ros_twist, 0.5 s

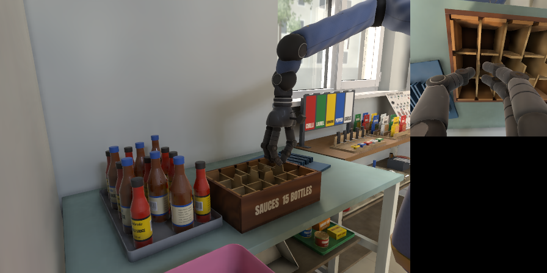R 591 7 130, -1 6 -100, -9 99 6, 14, tips 0 -19 176, 15 17 178, -15 17 178. Base. Camera -34 571 387, 89 -41 -21, -43 -90 -4

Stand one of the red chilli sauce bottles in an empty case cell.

twist: {linear: {x: -0.002, y: 0.000, z: 0.186}, angular: {x: -0.07, y: -0.02, z: 0.00}}
gripper: {position: 0.014}
thumb: {thumb_x: 0.000, thumb_y: 0.000, thumb_z: 0.000}
index: {index_x: 0.000, index_y: 0.000, index_z: 0.000}
middle: {middle_x: 0.000, middle_y: 0.000, middle_z: 0.000}
cmd_vel: {linear: {x: 0.000, y: 0.000}, angular: {z: 0.000}}
